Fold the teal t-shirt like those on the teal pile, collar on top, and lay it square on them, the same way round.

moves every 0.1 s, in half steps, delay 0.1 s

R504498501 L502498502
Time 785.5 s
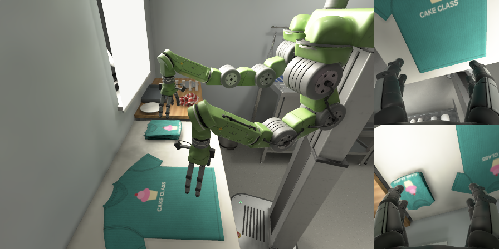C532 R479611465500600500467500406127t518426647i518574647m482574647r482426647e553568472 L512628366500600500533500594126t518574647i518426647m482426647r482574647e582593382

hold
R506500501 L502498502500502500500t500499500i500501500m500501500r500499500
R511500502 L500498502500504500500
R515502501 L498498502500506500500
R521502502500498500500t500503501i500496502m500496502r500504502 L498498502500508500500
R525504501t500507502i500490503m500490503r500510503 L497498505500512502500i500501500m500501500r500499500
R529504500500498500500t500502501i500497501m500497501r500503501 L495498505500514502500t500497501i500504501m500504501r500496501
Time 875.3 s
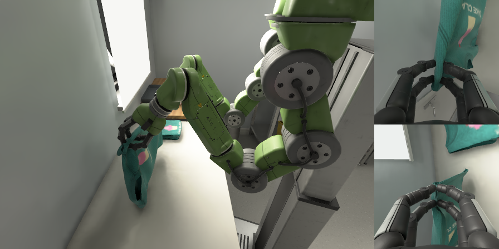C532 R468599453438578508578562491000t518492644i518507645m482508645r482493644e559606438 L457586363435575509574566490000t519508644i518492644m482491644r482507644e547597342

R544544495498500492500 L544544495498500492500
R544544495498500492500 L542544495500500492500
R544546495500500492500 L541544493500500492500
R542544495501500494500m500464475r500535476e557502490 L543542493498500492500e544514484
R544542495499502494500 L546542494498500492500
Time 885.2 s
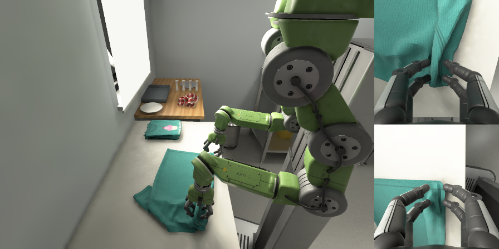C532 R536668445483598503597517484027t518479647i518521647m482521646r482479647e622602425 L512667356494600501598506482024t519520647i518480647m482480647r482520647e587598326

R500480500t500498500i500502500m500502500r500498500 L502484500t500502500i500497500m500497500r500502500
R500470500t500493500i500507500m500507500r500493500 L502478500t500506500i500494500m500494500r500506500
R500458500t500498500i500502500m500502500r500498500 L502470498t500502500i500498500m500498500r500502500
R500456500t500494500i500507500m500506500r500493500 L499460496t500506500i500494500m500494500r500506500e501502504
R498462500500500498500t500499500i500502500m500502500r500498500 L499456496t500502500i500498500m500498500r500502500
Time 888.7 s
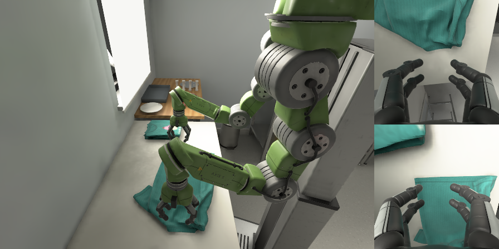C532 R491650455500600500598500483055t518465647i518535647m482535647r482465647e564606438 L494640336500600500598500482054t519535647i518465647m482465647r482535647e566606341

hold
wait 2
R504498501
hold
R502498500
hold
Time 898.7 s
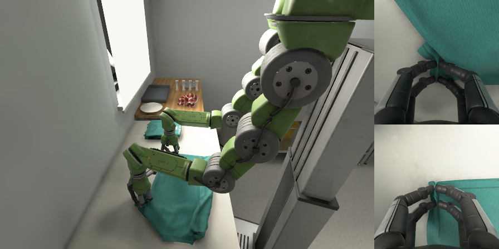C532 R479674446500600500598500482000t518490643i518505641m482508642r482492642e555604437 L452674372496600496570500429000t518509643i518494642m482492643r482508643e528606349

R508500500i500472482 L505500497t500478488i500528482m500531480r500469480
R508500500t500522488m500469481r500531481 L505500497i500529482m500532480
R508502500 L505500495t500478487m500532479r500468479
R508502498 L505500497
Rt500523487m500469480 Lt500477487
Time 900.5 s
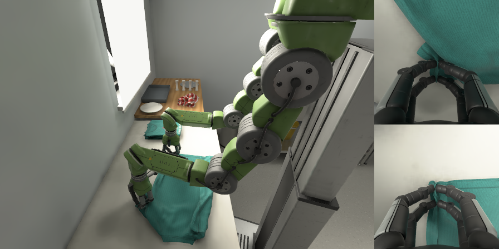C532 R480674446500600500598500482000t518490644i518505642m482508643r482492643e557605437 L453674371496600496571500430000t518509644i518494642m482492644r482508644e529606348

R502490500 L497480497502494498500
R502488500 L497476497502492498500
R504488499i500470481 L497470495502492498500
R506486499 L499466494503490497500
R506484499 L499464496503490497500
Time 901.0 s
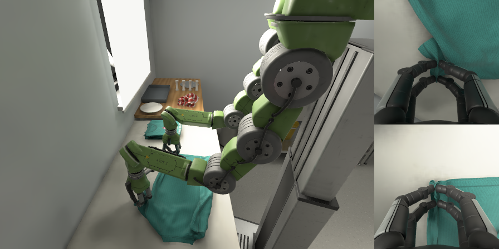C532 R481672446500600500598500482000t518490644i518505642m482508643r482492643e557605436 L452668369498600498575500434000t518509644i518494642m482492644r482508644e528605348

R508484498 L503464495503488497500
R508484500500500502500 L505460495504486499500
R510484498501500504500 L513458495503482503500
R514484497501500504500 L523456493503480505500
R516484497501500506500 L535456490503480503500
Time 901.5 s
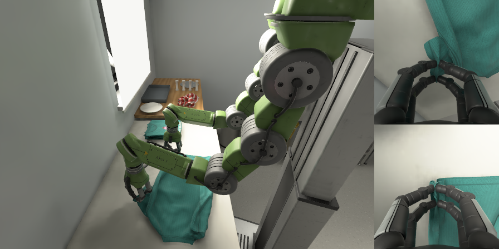C532 R482668445498600501598502482000t518490644i518505642m482508643r482492643e560606436 L454658368497600501583503445000t518509644i518494642m482492644r482508644e528605347

R518486498501500506500 L540458487503482503500e537510490
R518488498501500506500 L544464486503480505500e543512489
R520490498502500508500 L544474486504478507500e548512487
R520492498502500510500 L545480488504478507500e554508486
R522496497503500512500 L549486489504478509500e562506484
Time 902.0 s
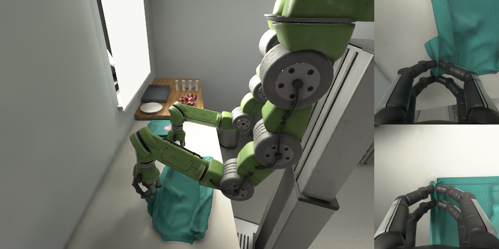C532 R487665445491600502598509482000t518490644i518505642m482508643r482492643e569609435 L465649365490599503592510462000t518509644i518494642m482492644r482508644e542608343

R523496495503500514500r500533479 L553488490503476512500e570504481
R525496494503500514500 L558492492503476512500e573504480
R523496495501500514500 L556494492503476512500e571500478
R522498497501500512500e526502498 L553498490503478512500e571500476
R520502498503498512500e544496497 L551504491503478512500
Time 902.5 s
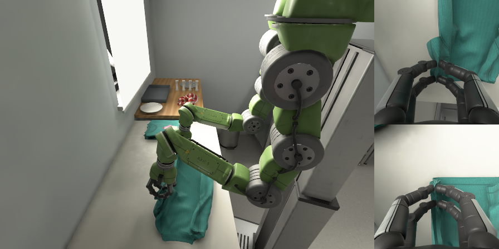C532 R492664444480598504596520482000t518490644i518505642m482508643r482492643e581610434 L478647363479598503596521483000t519509644i518494642m482492644r482508644e561608337

R520504498503500512500e544496497 L549512491503478512500
R521504495503500512500e544498497 L550516493500478510500
R521506495503500512500e542502497 L549522491500478510500
R520506496503500512500 L549524491501478512500
R518506498501500512500t500524486 L547528492501478512500
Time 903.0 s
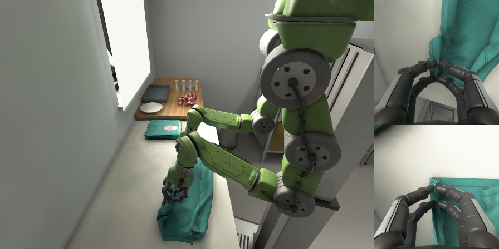C532 R496665443470595506594530483000t518490644i518505642m482508643r482492643e592610433 L490651360469595499595531502000t519509644i518494642m482492644r482508643e577605328

R516506499501500512500 L543528493500480510500
R516510499502500510500 L541532493501480506500
R514510497502500508500 L540534493501482504500
R512510497502500508500 L536538494501484504500
R512510497501500506500 L532538495500484502500
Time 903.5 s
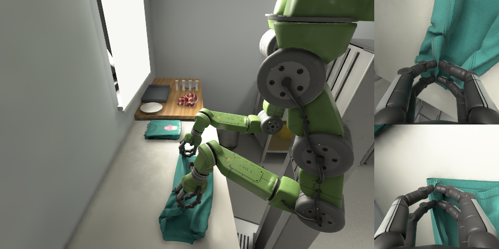C532 R500668442463593507591538483000t518490644i518505642m482508643r482492644e600609432 L500659359464593493591536518000t519509644i518494642m482492644r482508643e584601317

R510510498501500506500 L528538496500486502500
R508508498501500506500 L522532497500488502500
R508508500 L518526496498492502500
R506506501501500504500 L514520499500494500500
L508514500500496500500
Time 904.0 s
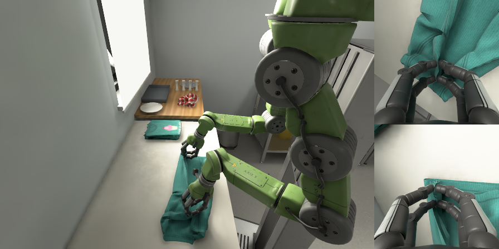C532 R502670442459591508589542484000t518490644i518505642m482507643r482492644e604608432 L505667358464593489589538526000t519509644i518494642m482492644r482508643e583599311

R502502500 L504508499500496500500
L502504500
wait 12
R500500500
R498500500 L498500500 B499500500
R492500502 L495500503 B497500500
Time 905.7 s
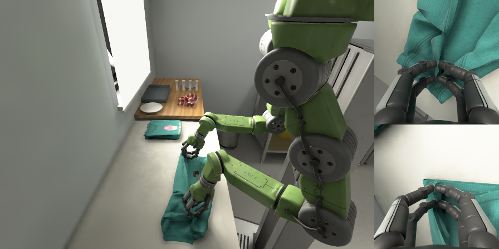C532 R502670442459591508589542484000t518490644i518505642m482507643r482492644e604608432 L506669357464593489588538528000t519509644i518494642m482492644r482508643e582600311

R489500505 L491498504 B494500500
R487498505 L487498505 B492500500
R485498505 L485498505i500530480 B490500500
R481498508 L481500508 B488500500
R477498509 L477500509 B486500500
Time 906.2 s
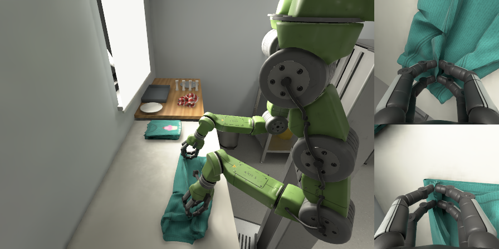C532 R501670442459591508589542484000t518490644i518505642m482507643r482492644e604609431 L505669358464593489588537528000t519509644i518494642m482492644r482508643e584601313

R473498510r500533478 L473498510 B485500500
R472498510 L472498510 B485500500
R470498511 L472500510 B484500500
R470500511 L470500511 B483500500
R470500511 L470500511 B483500499
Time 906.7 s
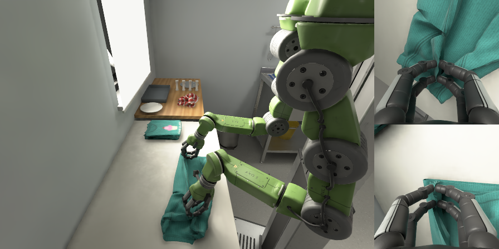C532 R501670442459591508589542484000t518490644i518505642m482507643r482492644e604610429 L506669358464593489588537528000t519509644i518494642m482492644r482508643e588604317

R472498510 L472498510 B484500499
R472498510 L472498510 B484500500
R473498510 L472498510 B484500500
R475498509 L475498509 B485500500
R479498509 L479498509 B487500500
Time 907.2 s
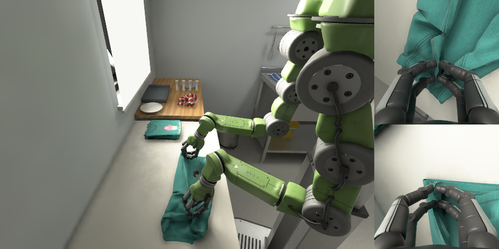C532 R502670442459591508589542484000t518490644i518505642m482507643r482492644e604610427 L506669358464593489589537528000t519509644i518494642m482492644r482508643e590607320

R481498508 L481498506 B489500500
R483500506 L483500506 B491500500
R487500505 L487500505 B493500500
R491500504 L491500504 B495500500
hold
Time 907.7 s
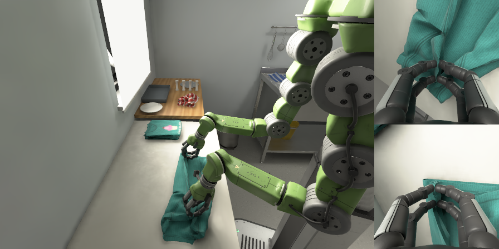C532 R502670442459591508589542484000t518490644i518505642m482507643r482492644e604610426 L506669358464593489588538528000t519509644i518494642m482492644r482508643e592608321

L500500500
hold
hold
hold
hold
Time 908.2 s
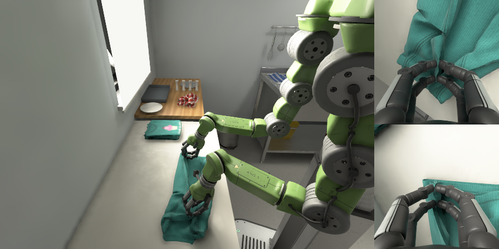C532 R502670442459591508589542484000t518490644i518505642m482507643r482492644e604610425 L506669358464593489589537528000t519509644i518494642m482492644r482508643e592608321

hold
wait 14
R504498499t500524487i500472482m500469480r500532479 L504498499t500478487i500529481m500532479r500468479
R506496499t500523488i500473483m500470481r500531480 L506496501t500479488i500528483m500530481r500470481
R508496498t500517492i500480489m500477488r500524487 L508496500t500485493i500520490m500523488r500477488
R510498498t500504499i500498500m500495499r500506498 L509496502t500498499i500503499m500505498r500495498
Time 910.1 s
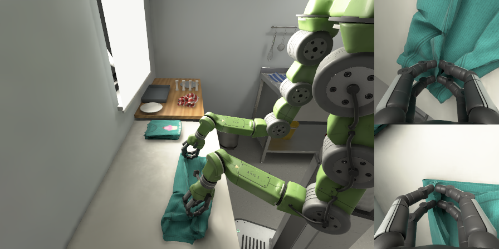C532 R502670442459591508589542484000t518490644i518505642m482507643r482492644e604610425 L506668358464593489588537528000t519509644i518494642m482492644r482508643e592608321

R512500497t500494502i500511504m500509503r500492503 L511498502t500508502i500490503m500492502r500508502
R514500497t500493502i500513504m500510503r500491503 L513498503t500508503i500489504m500491503r500509503
R520498498t500488502i500518504m500516503r500485503 L515498503t500513503i500482504m500485503r500515503
R524498497t500496500i500507501m500506501r500494501 L517498504t500505501i500493502m500493501r500507502
R528498496t500494500i500506500m500506500r500493500 L521498504t500506500i500493500m500493500r500508500
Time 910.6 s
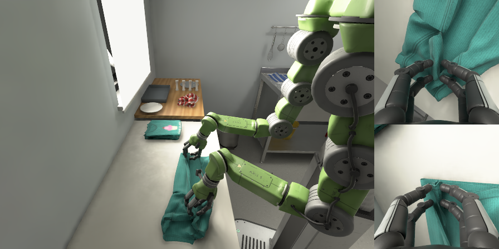C532 R506670442459591508589542484023t518480647i518519647m482519647r482481647e609610425 L509668359464593489588538528023t519520647i518481647m482481647r482518647e593607319

R529496494t500499500i500501500m500501500r500498500 L523496503t500501500i500499500m500499500r500502500
R529490494t500494500i500506500m500506500r500494500 L523488503t500506500i500494500m500494500r500506500
R527486494r500495500 L519482504r500505500
R518486498 L513486503500502500500
R508488498498502498500 L506490501500504498500
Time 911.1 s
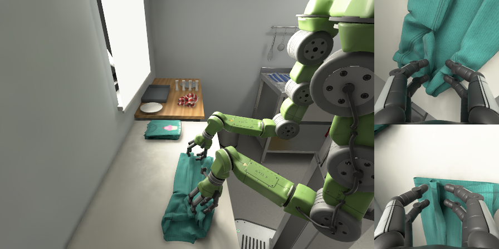C532 R513668440459591508589542484035t518475647i518525647m482525647r482475647e615610424 L514666359464593489588538528036t519526647i518474647m482474647r482525647e595606316

R500486500497506497500 L502486498499508496500
R498480500497508495500t500499500i500501500m500501500r500499500 L502480498499512494500r500501500
R498474500495510495500 L501474496496516493500
R500468500492514493500t500499500i500501500m500501500 L501468494496520493500t500501500i500499500m500499500r500501500
R500466500492516492500t500499500 L500464492496524491500
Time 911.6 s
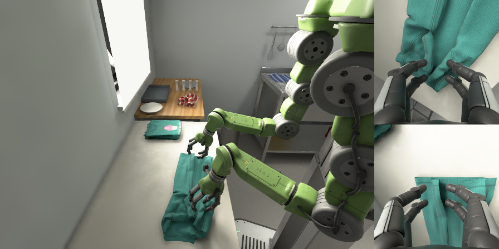C532 R513664440462592508589539478038t518473647i518527647m482527647r482473647e613610424 L515662359467594490592535520037t519527647i518473647m482473647r482527647e595606316

R500466500492516492500 L500466492495526489500
R500472500492518492500 L498472490496526491500
R500474500492520492500 L496480491496528491500
R502478500492522492500 L495484489496530493500
R502478500492524493500 L494484489497534495500
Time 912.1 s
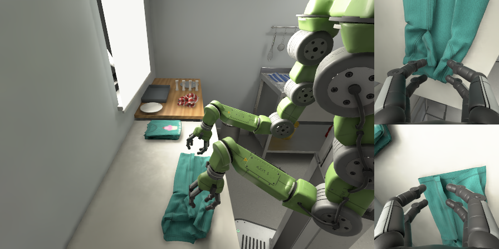C532 R513656440470595506586530460039t518472647i518527647m482527647r482473647e606609425 L514654357473596495596526494039t519528647i518473647m482472647r482527647e595606320

R503480497495526495500 L493486487495536495500
R505480497495526495500 L493486487495536495500
R505480497495526495500 L491488488497534495500
R506480499495526495500 L487488486497534495500
R507482496495526495500 L484488485495536495500
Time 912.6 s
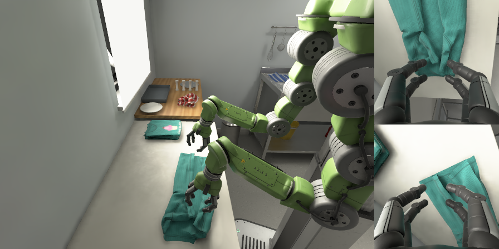C532 R514651440475597507577524441039t518472647i518527647m482527647r482473647e603609425 L512651354477597499592522466039t519528647i518473647m482472647r482527647e595606323

R509482496494526493500 L484490485495536495500
R511484495494526493500 L482490485494536493500
R511484495495526495500 L480490484494536493500
R513484495495526495500 L478490482497536495500
R514484497495526495500 L478490482497534495500
